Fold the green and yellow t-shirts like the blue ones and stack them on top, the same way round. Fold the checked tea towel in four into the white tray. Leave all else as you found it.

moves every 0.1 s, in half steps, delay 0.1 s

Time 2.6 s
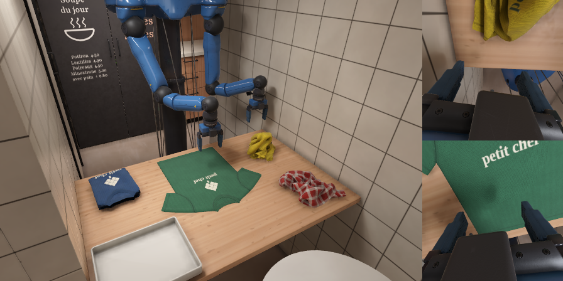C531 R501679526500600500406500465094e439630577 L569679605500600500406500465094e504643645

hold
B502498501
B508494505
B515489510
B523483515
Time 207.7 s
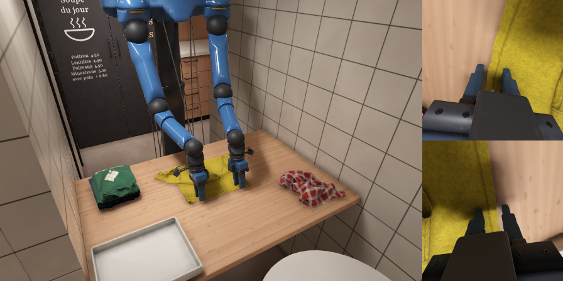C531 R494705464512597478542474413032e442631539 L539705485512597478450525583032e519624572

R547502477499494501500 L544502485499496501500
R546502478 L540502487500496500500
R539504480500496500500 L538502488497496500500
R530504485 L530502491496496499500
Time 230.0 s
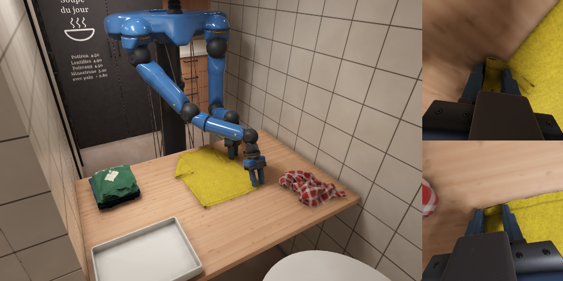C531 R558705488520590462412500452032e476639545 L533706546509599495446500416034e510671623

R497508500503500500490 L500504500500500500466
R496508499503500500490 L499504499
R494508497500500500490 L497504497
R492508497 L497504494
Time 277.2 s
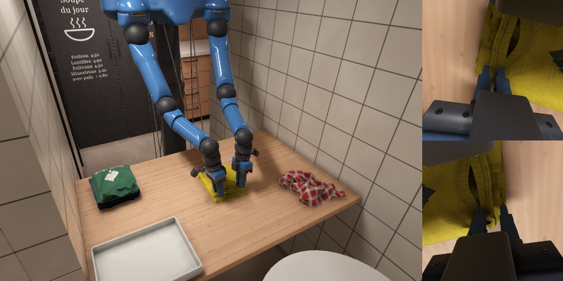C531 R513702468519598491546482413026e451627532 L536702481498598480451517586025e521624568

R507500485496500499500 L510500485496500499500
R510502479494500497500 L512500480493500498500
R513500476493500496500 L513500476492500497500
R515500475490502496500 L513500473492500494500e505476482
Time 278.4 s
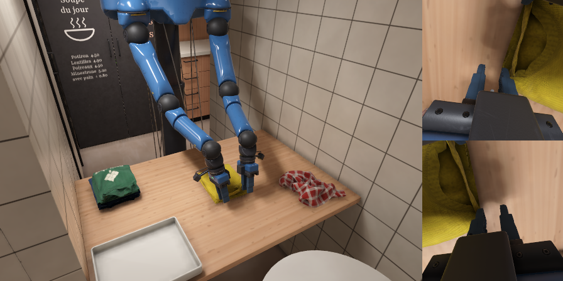C531 R517698457525595481544471415026e452623529 L543698472504595469452529583026e523620565

R489468497500502500500 L517466512499498501500
R486476497501506499500 L518476516500494503500
R480480500506514497500 L522482523500486506500
R474482502510522496500 L522484529501478510500
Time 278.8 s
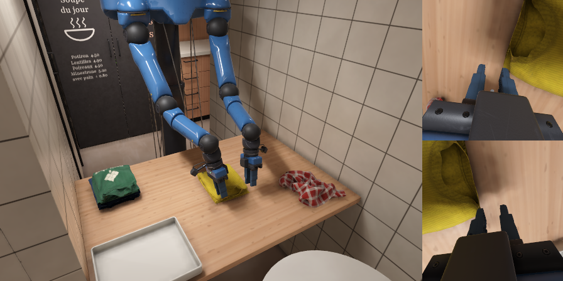C531 R514691457525595481541471413026e449626530 L547691475503595469449528581026e525624570

R474486505511526495500 L522486532501474513500
R474488508511528492500 L521486533500472514500
R474488508511530492500 L519488534500470514500
R474490508511530495500 L518490533501470513500
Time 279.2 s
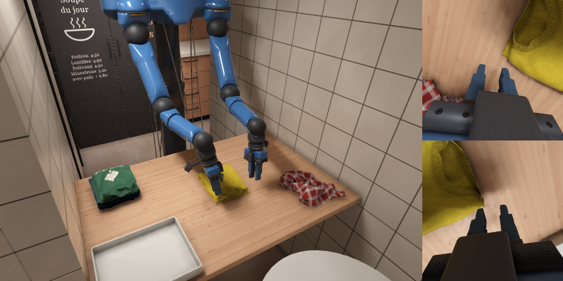C531 R508688458526595483521478405026e445629532 L552688482500595470431522569026e526628576

R476492509511530495500 L516492531501472513500
R476492509513530493500 L518492530501472513500
R477492508513528493500 L515494530503470514500
R477492508511528495500 L515494530501470516500
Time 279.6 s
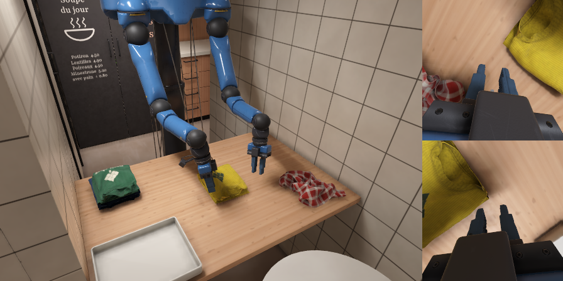C531 R503686460527595486498486401026e441631534 L556686489497595470415514551026e528631581

R476494509511528495500 L515494530500472514500
R477494508510528493500 L515494530500472511500
R483496508509522495500 L511494523501478510500
R489498505507514496500 L507496516501486507500
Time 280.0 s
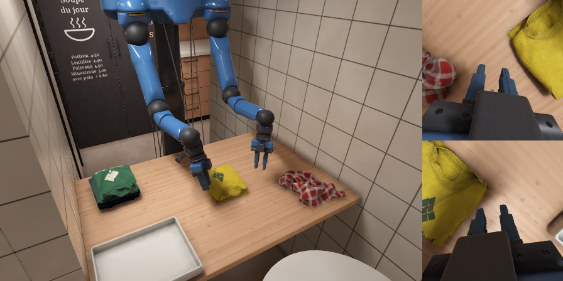C531 R498685462529595488476495403026e438634537 L559685496494595470405505532026e528633586

R496498501504508499500 L504498507
hold
R500500500 L500500500500500500500
hold
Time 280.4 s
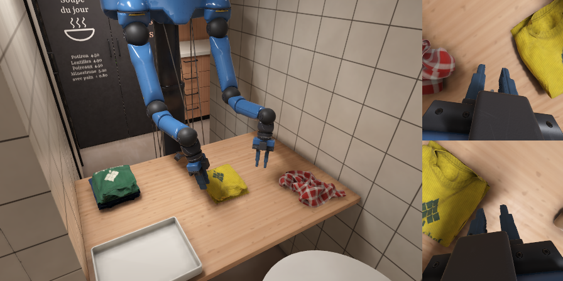C531 R497685462529595489471498404026e438634537 L560685497494595470404502528026e529634586

R499498501500500500518 L497498500500498500522
R501500501501504499500 L494500497501494501500
R506502503506512500500 L489502494503490506500
R510506504508520500500 L485506490505482509500
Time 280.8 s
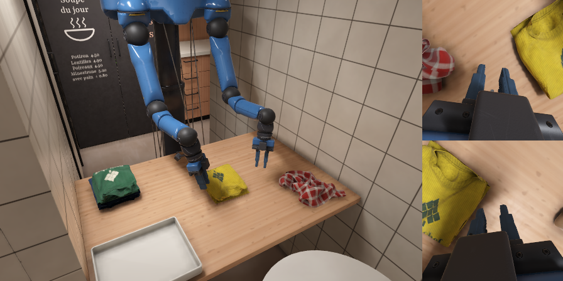C531 R497685462529595489469499405026e438634536 L559685497493595470403501525031e528633586

R513508504511524500500 L479508487507474510500
R513508507514528500500 L475508485507472510500
R513508507514530500500 L475508485505472511500
R514510509514528500500 L475508485507470513500
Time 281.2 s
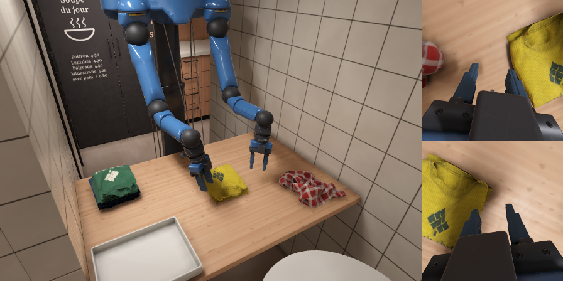C531 R500687463527596493451507413044e440632535 L554687494492596473400493506048e528632582

R514508506513528499500 L476510487508470511500
R514508506513528499500 L476510487508472511500
R514510509514528500500 L475510485505472511500
R515512507514530500500 L475510485505472511500
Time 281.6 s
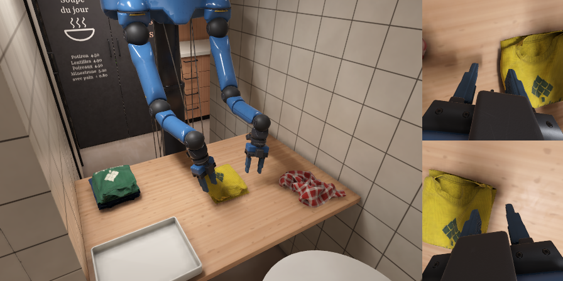C531 R503689465526596497433516427044e443630533 L549689490488597477403484482048e527629578

R514512506514530500500 L475512485508472511500
R513514507513528499500 L475514485508472511500
R515516507511524500500 L476516487505474511500
R513518507508518500500 L482518490504482507500
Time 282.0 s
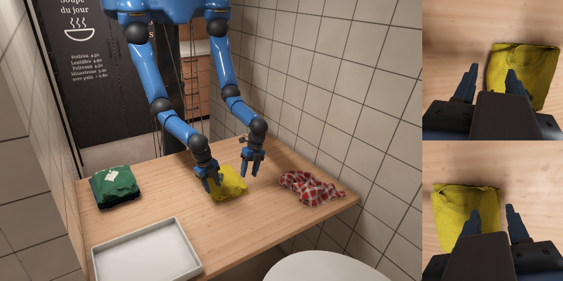C531 R506692466526596501419523446044e445628531 L543692487485597479411478461048e527626574

R507518504506510500500 L487518493501490504500
R504522504503504500500 L492520497
R504524501 L494524497
R503526503 L496528499500500500500
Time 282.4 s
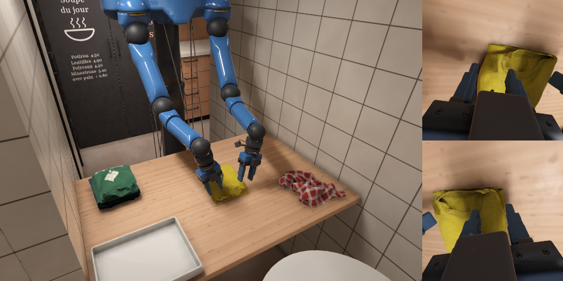C531 R508697467526596503416524452044e447626530 L541697486483596479414475454048e526625572

R503528503 L499528499
R501528501 L499526499
R501524501 L497524500
R501518501 L499518501
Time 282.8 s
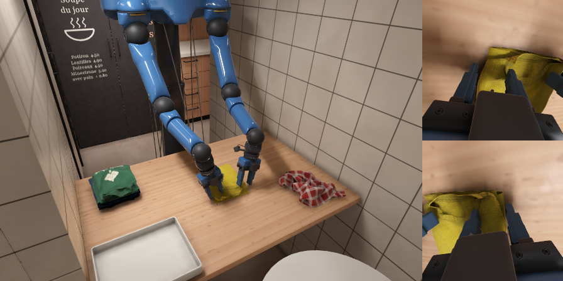C531 R508703468526596503416524452044e448625528 L540703485483596480415475454048e527623570

R501512501 L500510500
L500504500
hold
hold
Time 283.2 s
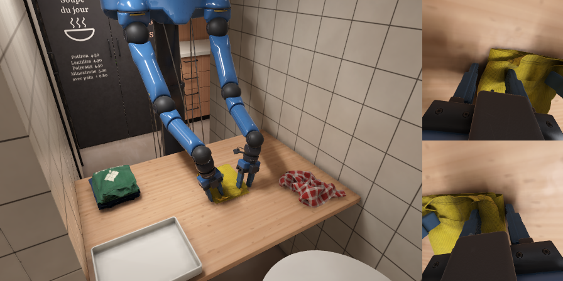C531 R508705468526596503416524452044e448624528 L540705485483596479414475454048e527622569

R500504500500500500460 L500502500500500500460
R500504500500500500460 L500502500500500500460
R500504500500500500460 L500502500500500500460
L500502500500500500460
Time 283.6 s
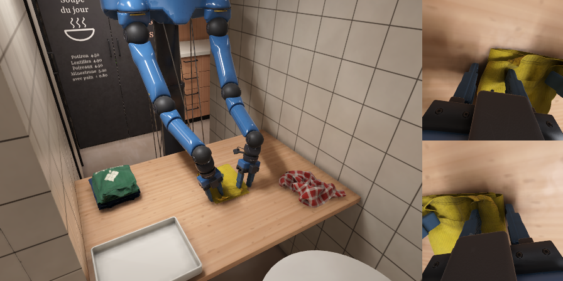C531 R508705468526597503416524452043e449624528 L540705485484596479414476454039e527623569

R500502500500500500464 L501500499500500500490
L500500500500500500491
L501500501500500500495
L501502501
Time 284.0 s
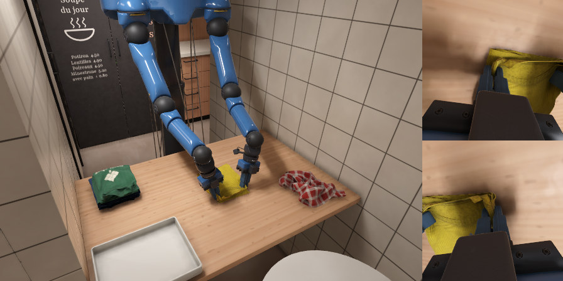C531 R509705468526596503416524452008e449624528 L540705485483596479414475454007e527623569

hold
hold
R496506501
L501502501
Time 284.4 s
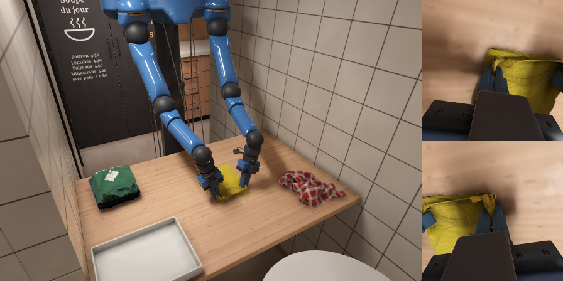C531 R509705468527596503416524452008e449624528 L540705485483596479414475455005e527623569

R499506501
R499508501 L500504500
R500508503 L499506499
L499506499
R500508503 L499506499
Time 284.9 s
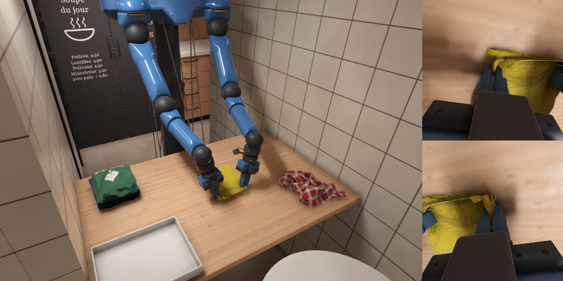C531 R509705468526596502416524452008e449624528 L539705485483596479414475454005e527622569

R500510503 L497506500
hold
L499506499
hold
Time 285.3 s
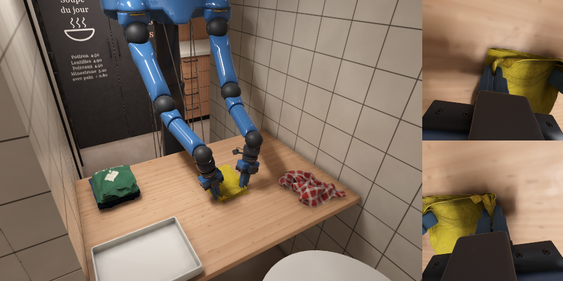C531 R510705468526596502416524452008e449624527 L539706485483596479414475454005e527622568

hold
hold
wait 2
R497502503500500500500 L499500501
R499496504 L499492501
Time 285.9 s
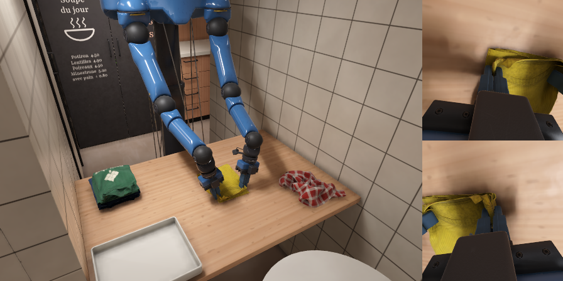C531 R510705468527596502416524452008e449624528 L539705485483596479414475454005e527622569

R497488506497502500500 L497484503497500500500
R496476507494502500500 L497474503496500499500
R494470506494500500500 L497468506496498499500
R496470504496500499500 L497468506494498500500
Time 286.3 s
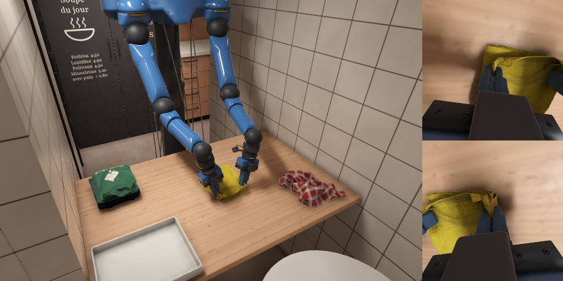C531 R509700469527596499416523452007e446629533 L539700485484596477415475454005e525627574

R497476503497500500500 L497478503494500500500
R499484501497500500500 L499484501
hold
R499498501
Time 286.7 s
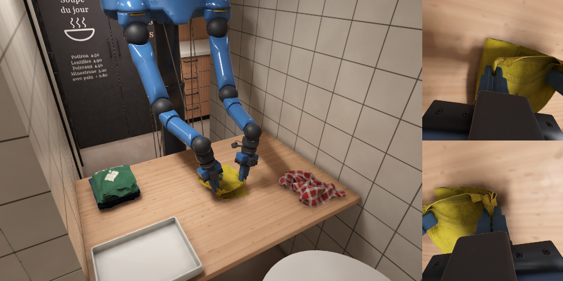C531 R509697470527596497416523451007e445630535 L538697486484595474415474455005e524629577

R500498500
L500498500
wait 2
R500504500 L500504500
R501510499501500501500 L501508499501500499500
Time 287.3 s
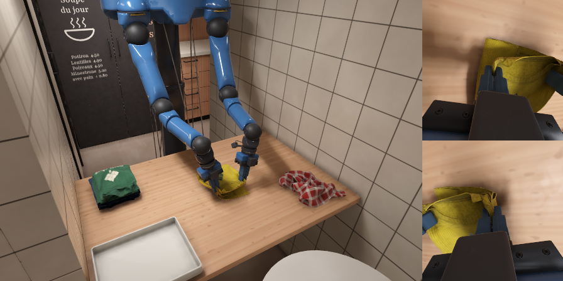C531 R509697470527596497416523451007e445630535 L538697486484595474415474455005e524629576

R501516496504500501500 L501514496503500500500
R501520496506500500500 L500518494504500501500
R501524496506500500500 L501522496506500500500
R501522496504500501500 L501520496506502500500
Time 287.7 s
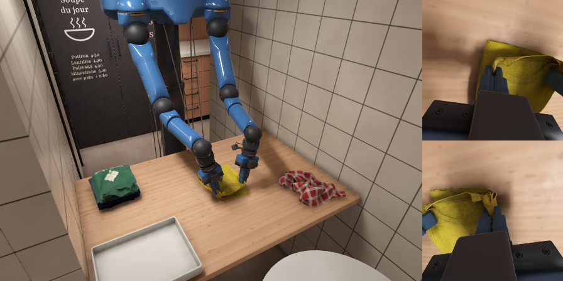C531 R509701469527596500415524452007e447627531 L538700485484596477415475454005e525625572

R500516497 L500514497
R500512500503500500500 L499508499501500501500
L499504501
hold
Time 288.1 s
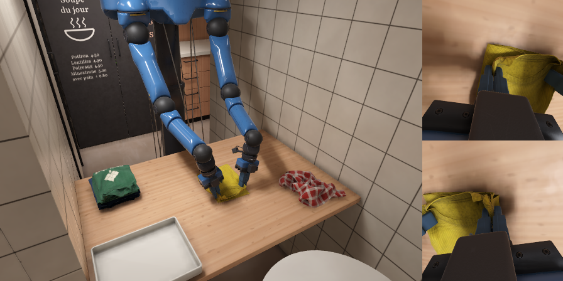C531 R509704468526596503415524453007e449625528 L538703484483596479415475454005e526623569

hold
hold
L501498499501500499539
L503496500
L501492501500500500500
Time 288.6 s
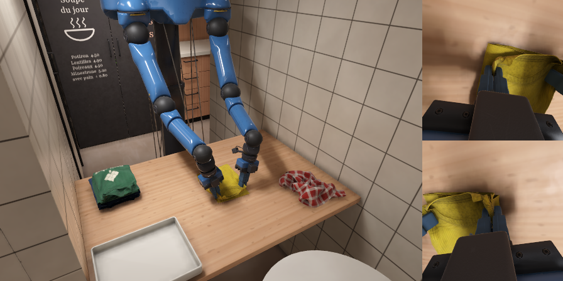C531 R509704468526596503415524453007e449625528 L538703484484597480414476454005e526623569

L501492501
L501494501
L500496500
L497498497501500499500
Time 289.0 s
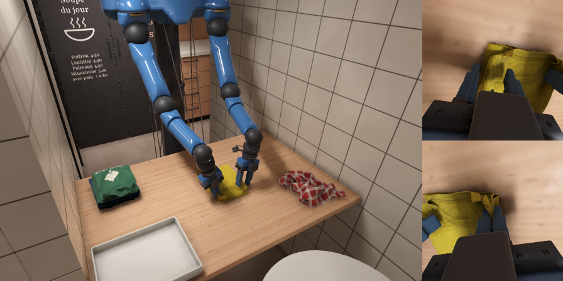C531 R509704468526596503415524453007e449625528 L539702485484596480414476454044e526624570

L496498496501500496500
L494498497501500496500
L496500499503500497500
L499504499
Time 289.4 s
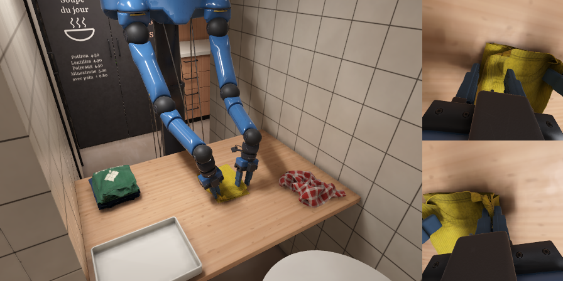C531 R509704468526596503415524453007e449625528 L538701484486597481414478454044e525623569

L499508499
L499514501
L500516500
L500516500
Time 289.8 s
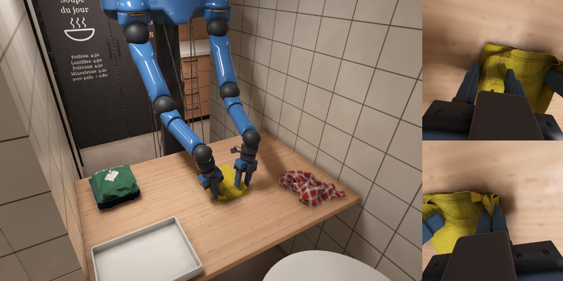C531 R509704468526596503415524453007e449625528 L538704484486597481414479454044e525622568

L500510500
L500504500
hold
hold
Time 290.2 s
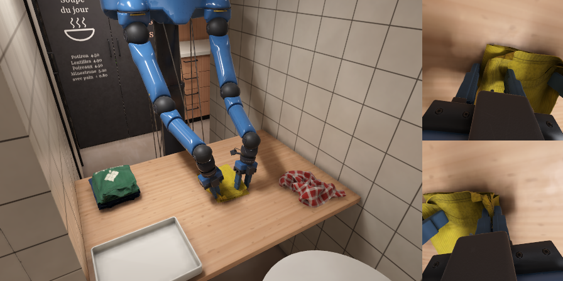C531 R509704468526596502415524453007e449625528 L537705484486597481414479454044e525621567

L499504499500500500490
L497504497500500500490
L497506497500500500490
L494506497500500500490
